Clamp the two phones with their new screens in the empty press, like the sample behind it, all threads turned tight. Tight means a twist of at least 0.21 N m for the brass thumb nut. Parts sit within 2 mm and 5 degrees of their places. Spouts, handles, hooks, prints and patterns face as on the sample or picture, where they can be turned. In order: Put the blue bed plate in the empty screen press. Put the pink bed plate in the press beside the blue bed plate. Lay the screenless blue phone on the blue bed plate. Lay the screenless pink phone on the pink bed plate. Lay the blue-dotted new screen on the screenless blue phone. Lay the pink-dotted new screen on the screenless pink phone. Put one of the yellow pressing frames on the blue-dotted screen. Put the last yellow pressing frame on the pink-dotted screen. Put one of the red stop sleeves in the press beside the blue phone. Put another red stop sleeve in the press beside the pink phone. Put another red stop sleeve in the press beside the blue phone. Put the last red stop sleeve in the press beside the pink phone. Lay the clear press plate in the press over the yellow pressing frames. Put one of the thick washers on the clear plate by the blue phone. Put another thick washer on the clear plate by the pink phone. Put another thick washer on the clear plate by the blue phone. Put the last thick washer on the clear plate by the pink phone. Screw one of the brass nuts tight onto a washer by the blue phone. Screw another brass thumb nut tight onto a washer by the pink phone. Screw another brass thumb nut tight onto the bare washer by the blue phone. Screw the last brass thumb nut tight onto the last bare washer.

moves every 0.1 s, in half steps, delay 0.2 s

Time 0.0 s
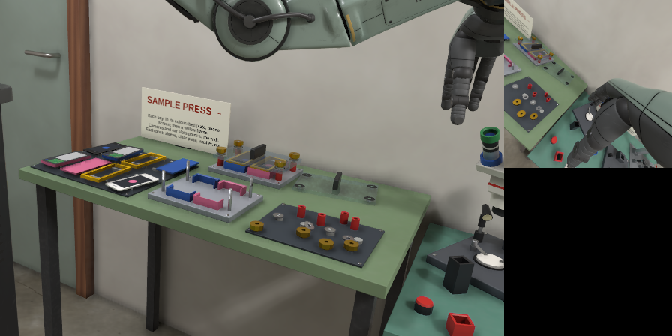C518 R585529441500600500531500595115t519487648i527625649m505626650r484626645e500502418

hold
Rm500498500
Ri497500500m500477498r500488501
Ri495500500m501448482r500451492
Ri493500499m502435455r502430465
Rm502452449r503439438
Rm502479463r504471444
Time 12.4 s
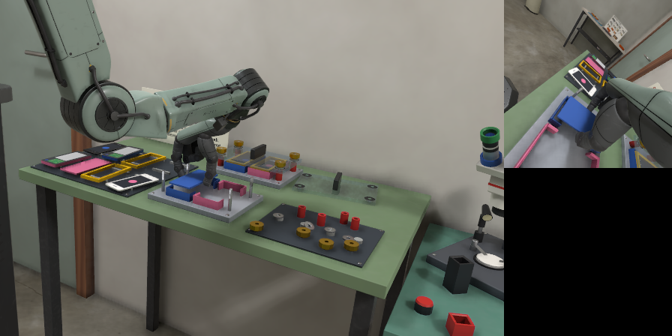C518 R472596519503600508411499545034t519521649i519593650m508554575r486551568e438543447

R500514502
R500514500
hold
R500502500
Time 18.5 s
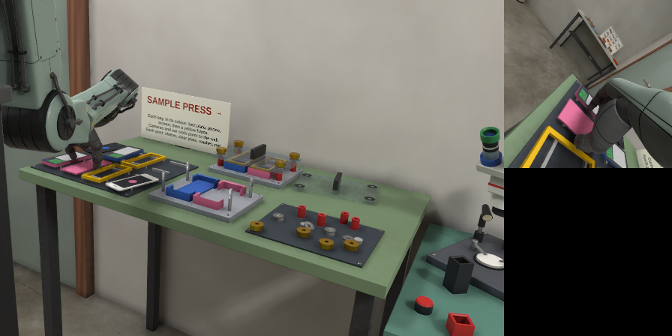C518 R397598547501596529410488542039t520516648i519596650m508552590r486548580e416547437

R494498505493504489500
R498498502495502494500
hold
hold
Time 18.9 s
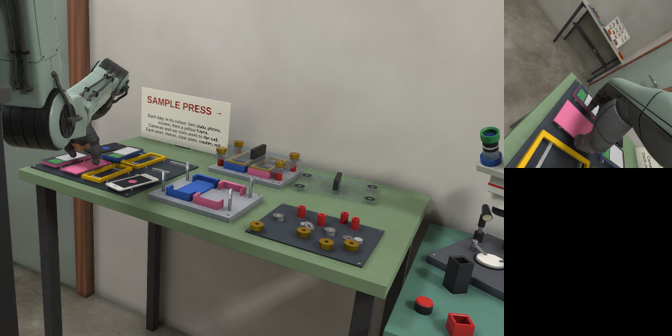C518 R396597547510597524411498545039t520516648i519596650m508552590r486548580e416547439

hold
hold
hold
R500516500
R502528498
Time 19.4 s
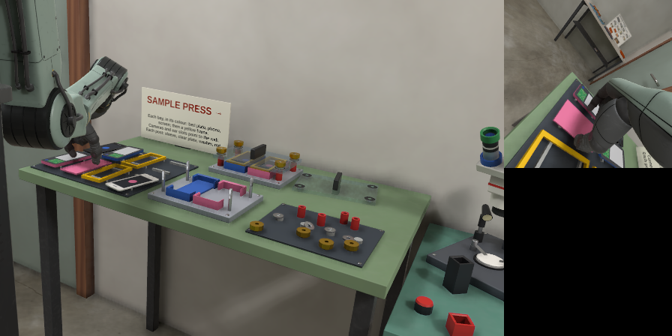C518 R396597547511597523411499545039t520516648i519596650m508552590r486548580e416547439

R502528498
R500520500502498498500
R500512500
R500506500500500500500
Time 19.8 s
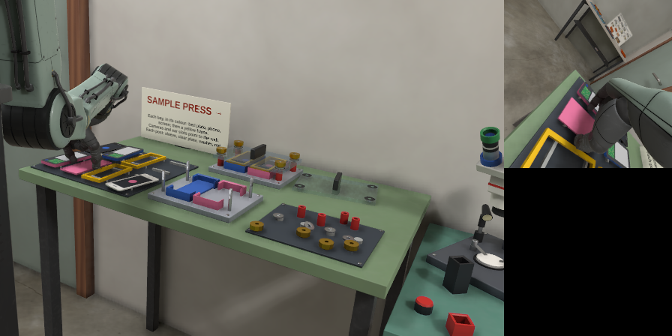C518 R396602547511597523411499545039t520516648i519596650m508552590r486548580e416547439

hold
Rt500502500i500498500
Rt500505500i500495500
hold
Ri500495500
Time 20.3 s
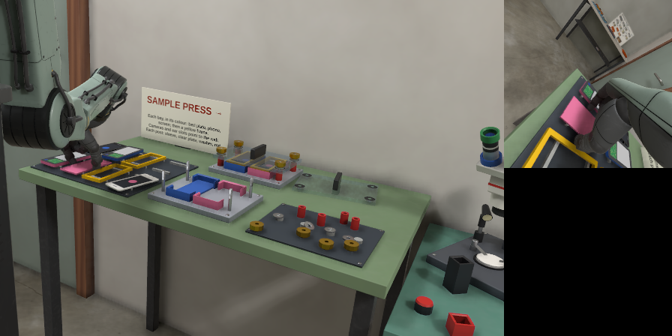C518 R396603547511597524411500545039t519516648i519595650m508552590r486548580e416547439

R500504500t501504500i500495500
Rt501502500i501498500
Rt501506500i501495500m500500497r500500497
Rt501508499i501493499m500500496
Rt501509499r500500496
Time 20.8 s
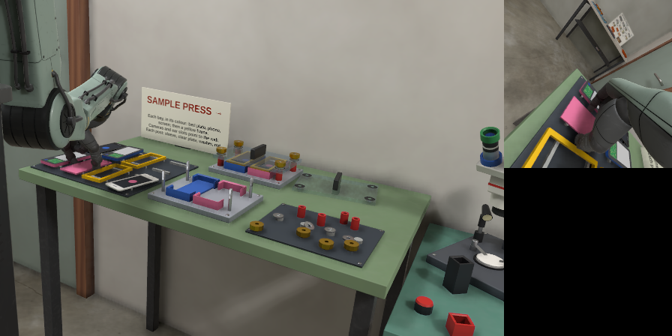C518 R396603547511596524411499545036t519517648i519592650m508552589r486548580e416547439

Ri501492499m500500496r500500496
Rm500500496
Rm500500496r500501497
Rm500500496r500501497
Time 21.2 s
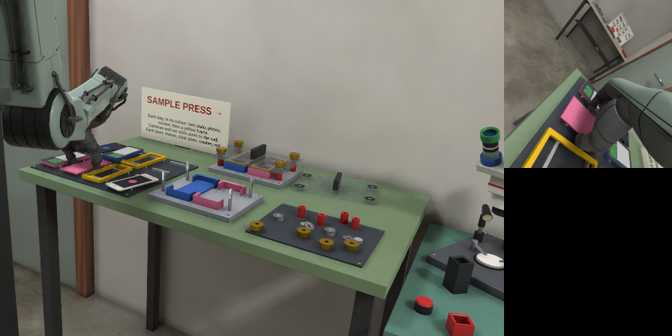C518 R396603547511596524411499545034t519518648i519591650m508552584r486548574e416547439

R500502500
R500490500m500500496r500501497
R500474500
R504464500t501509500m500501497r500501497
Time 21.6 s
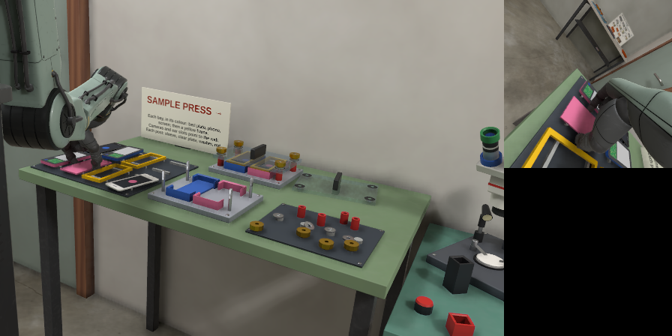C518 R396602547511597524411499545034t519518648i520591650m508552580r486549571e416547439

R511464495
R525468489
R536472484
R550478478
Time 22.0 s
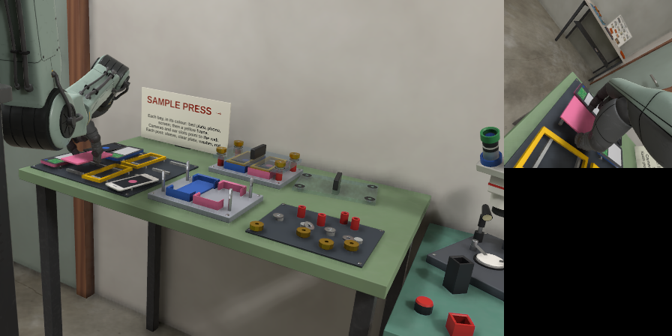C518 R398595546511596524411499545034t519519649i520591650m508553576r486551568e416547438

R560484475
R561488473t500508499m500501499r500501499
R561488473
R562488475
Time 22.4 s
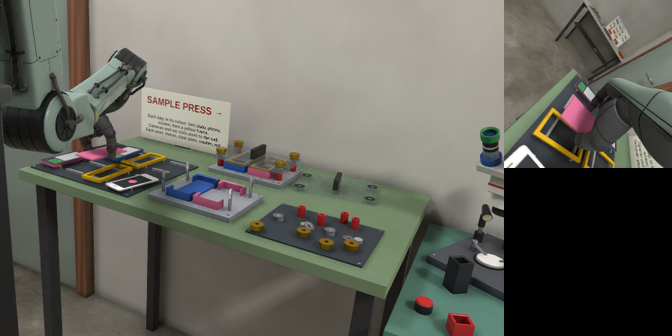C518 R410590542511596524411499545034t519519649i520591650m508553576r486551568e417548436

R562486475
R563488473
R563488473
R562488475
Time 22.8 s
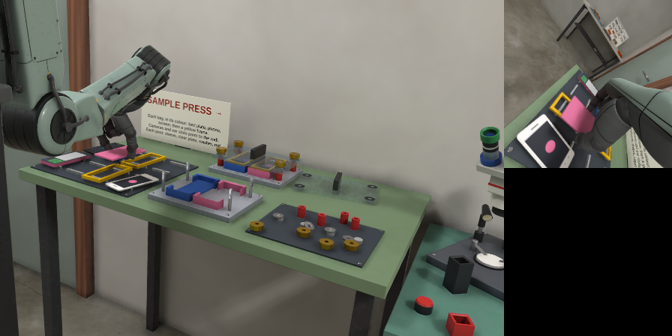C518 R424588536510596524411498545035t519519649i520591650m508554575r486552567e418548434

R564490475
R564492475
R564494475
R563496473
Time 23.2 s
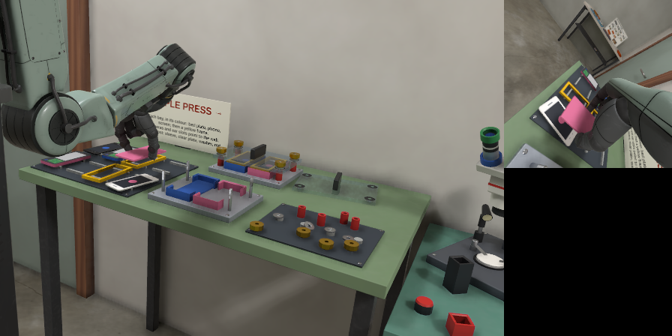C518 R438585530510596524411498545035t519519649i520591650m508554575r486552567e420548434

R563496473
R564496475
R564498475
R561500473
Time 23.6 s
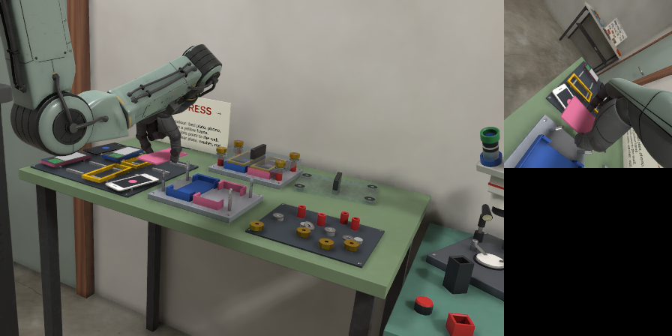C518 R454584523510596524411498545035t519519649i520591650m508554575r486552567e424547436

R563500473
R563500473
R563498473
R563500473
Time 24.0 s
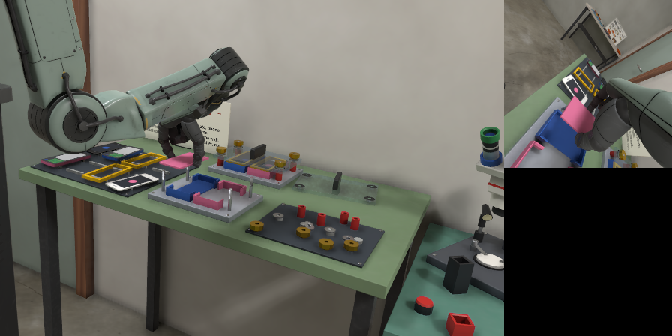C518 R467584518510596524411498545035t519519649i520591650m508554575r486552567e428547438

R562500475
R558506476
R552514478
R534530484
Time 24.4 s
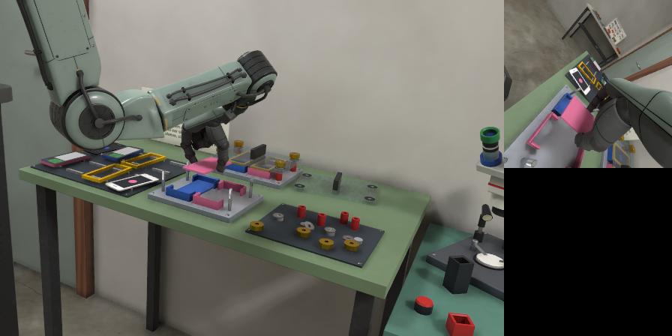C518 R481584513510596524411499545035t519519649i520591650m508554575r486552567e435545441

R519540492500502498500
R508540497
R500532500500500498500
R498518500
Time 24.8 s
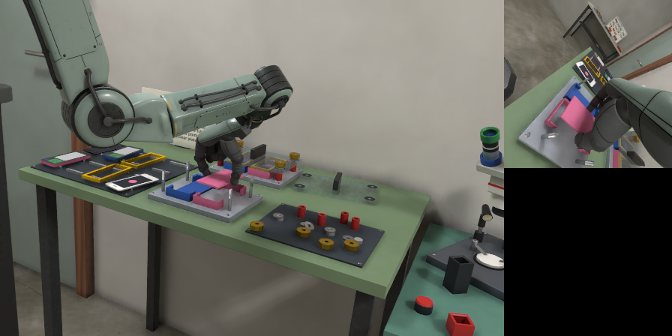C518 R488591510511596524411499545035t519519649i520591650m508554575r486552567e439544441

R498508500
hold
hold
hold
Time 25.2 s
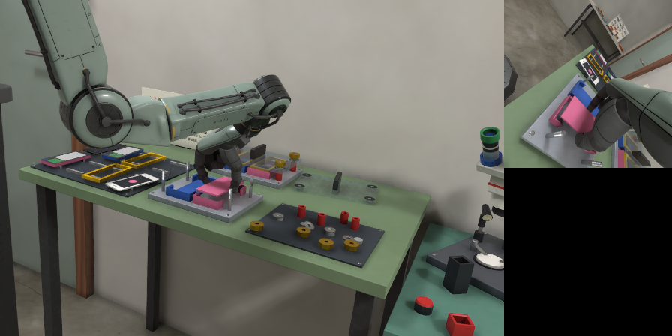C518 R488595510511596524411499545035t519519649i520591650m508554575r486552567e439544441

hold
hold
R500506498502500498500
R500514498501498494500
R500518498
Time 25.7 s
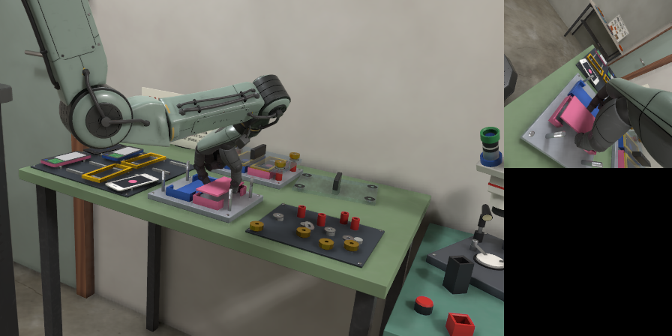C518 R488595510511596524411499545035t519519649i520591650m508554575r486552567e439544441

R500516500
R500516500
R500514500
R498508500
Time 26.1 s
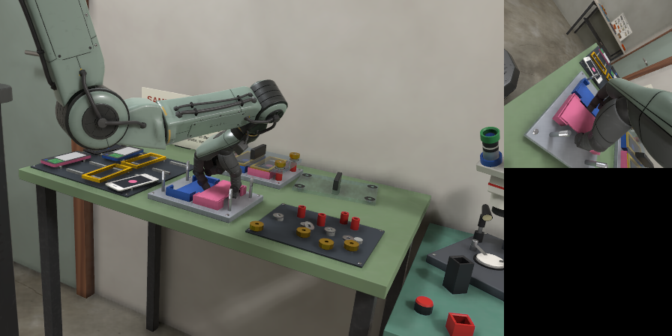C518 R488599509514596525410502544035t519519649i520591650m508554575r486552567e437545440

hold
hold
R500502500500500500500t500504500i501496500
Rt500501500i500501500
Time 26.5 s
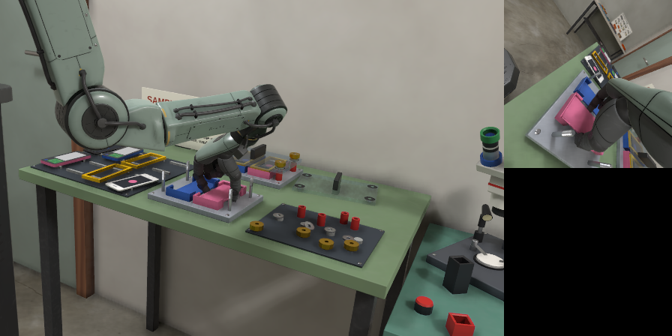C518 R488600509514596525410501544035t519519649i519591650m508554575r486552567e437545440

Rt500499500
Ri500501500
Rt500499500i500501500
Rt500499500i500502500
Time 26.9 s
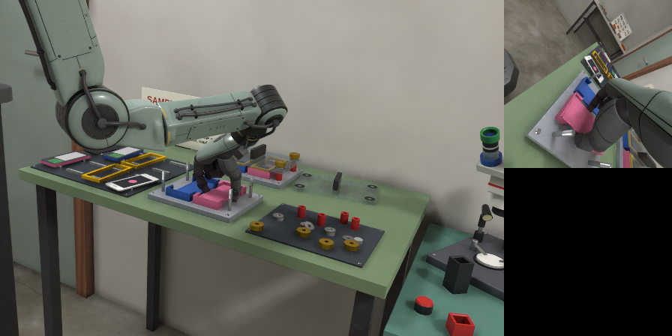C518 R488600509514596525410501544037t519517649i519592650m508554575r486552567e437545440

Rt500496500i500505500
Rt500497500i500505500
Ri500505500
hold
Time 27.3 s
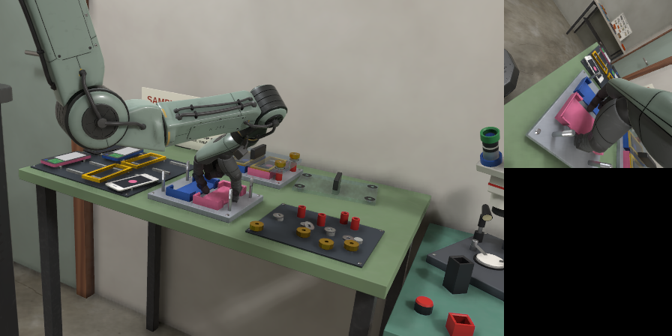C518 R488600509514596525410501544040t519515649i519594649m508554575r486552567e437545440

R500492500i501503501
R500476500
R495460507i500501500m500499503r500499502
R486452516t500501500i500499500m500498508r500499506
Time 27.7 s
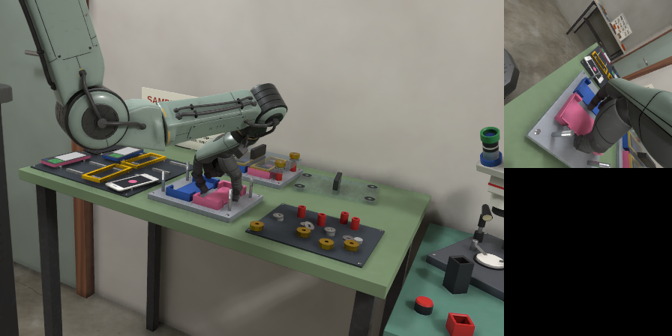C518 R488598509514596525410501544044t519514649i520599650m508554575r486552567e437545440

R471452531496500502500i500498500m500498509r500499508
R453460549494500503500i500499500m500499509r500499506
R440468563494498503500m500500506r500499506
R433476570494498505500m500500504r500498505
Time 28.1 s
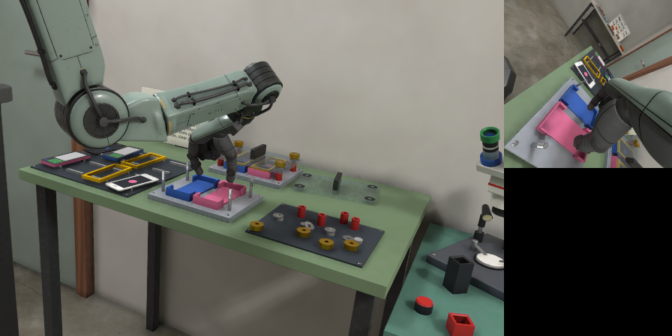C518 R483589514513596523410502544041t519514649i520597650m508552584r486550574e437545441

R431484572495500507500m500500502
R431492572494500505500
R431498572494498505500m500500501
R429502572495498507500
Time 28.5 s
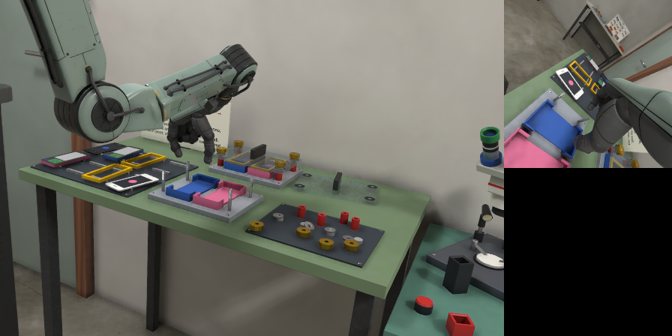C518 R468584529511598518410502544041t519514649i520597650m508552589r486548579e435544447

R429504572495500507500
R429508572494500505500
R431510572494498505500
R431512572494498505500
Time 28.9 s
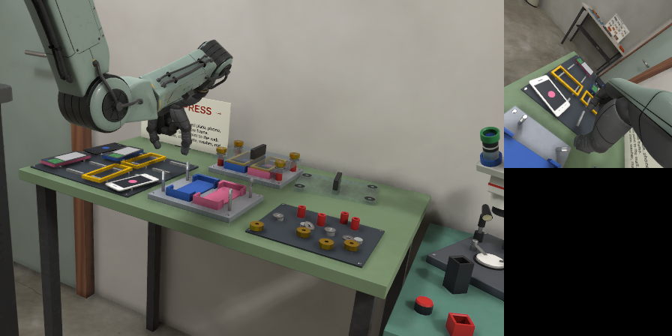C518 R451585545507599512410501543041t519514649i520597650m508552589r486548579e434542456

R431514572494500505500
R431516572494500505500
R431516572496498504500
R431516572497498506500
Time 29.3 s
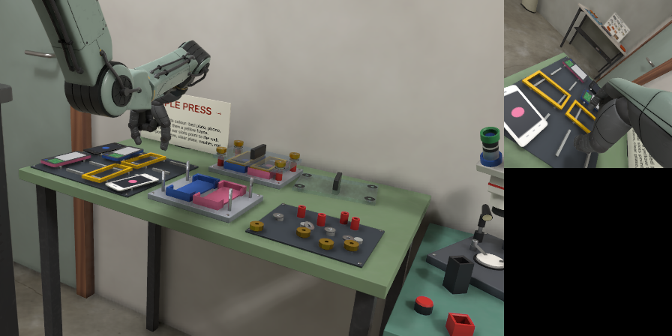C518 R433588562504600506409501542041t519514649i520597650m508552589r486548579e432536471

R435516567495500507500
R438514563496500504500
R453512549498500502500
R473512531498500502500
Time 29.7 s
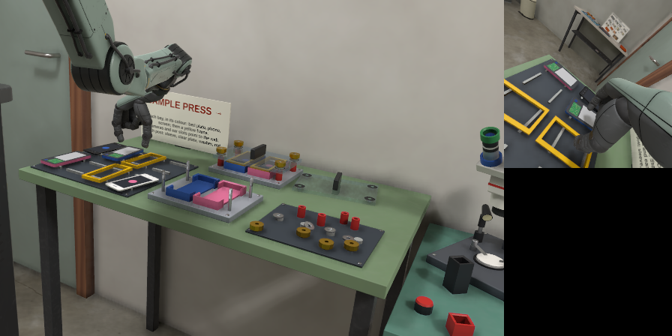C518 R420591575501600501409500541041t519514649i520597650m508552589r486548579e430530482

R488512515
R495506507
hold
hold
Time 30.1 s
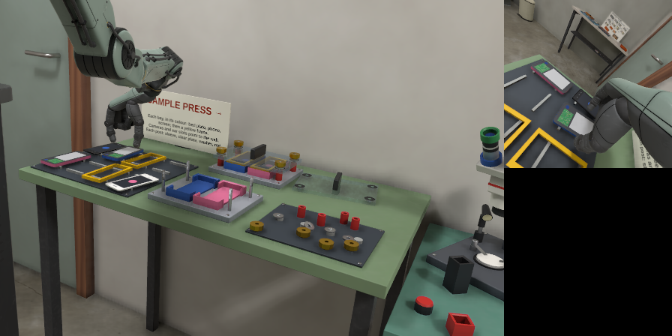C518 R414594582500600500409500541041t519514649i520597650m508552589r486548579e428524491

R500502500
hold
hold
hold
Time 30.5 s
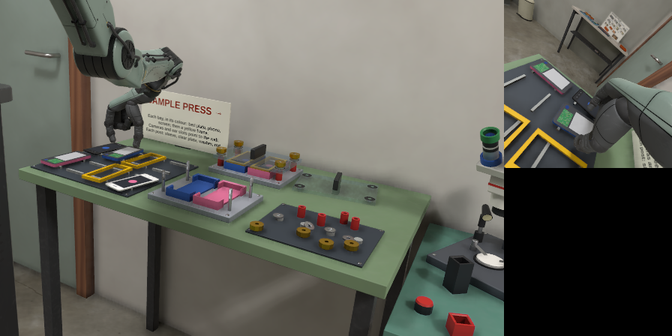C518 R414594582500600500409500541041t519514649i520597650m508552589r486548579e428524490

R500512500
R500524498
R500528500
R500526502
R500522500
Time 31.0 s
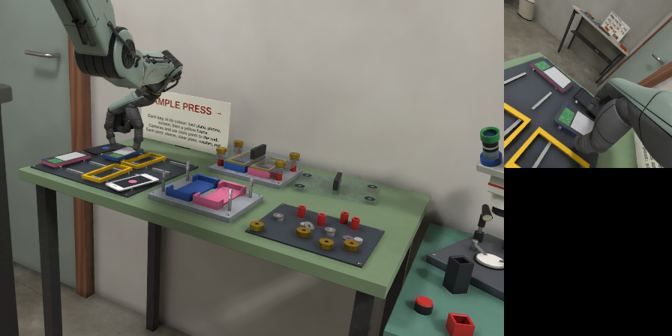C518 R414597581500600500409500541041t519514649i520597650m508552589r486548579e428524491

R500516498
hold
hold
R500500500t500501500i500498500
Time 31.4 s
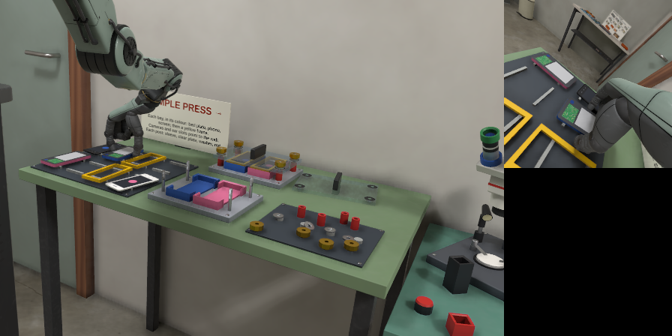C518 R414602582500600500409500541041t519514649i520597650m508552589r486548579e428523492

Rt500505500i500495500
hold
Rt500505500i500495500
Rt500504500i500495500
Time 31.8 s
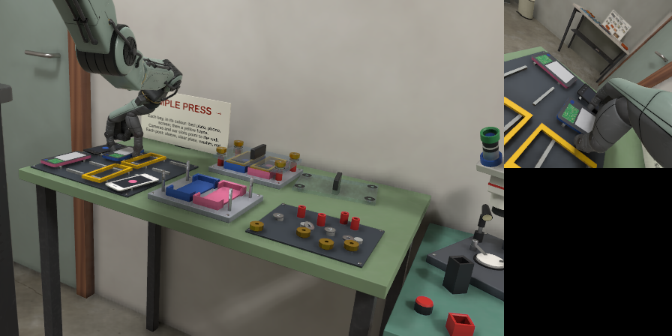C518 R414602582500600500409500541037t519517649i520595650m508552589r486548579e428523492

Rt500502500i500497500
Rt501506499i501494499m500500498r500501498
Rt501510499i501491499m500500496r500500496
Ri501491499
Rt500511499i501489499m500500496r500500497
Rm500500496r500500497
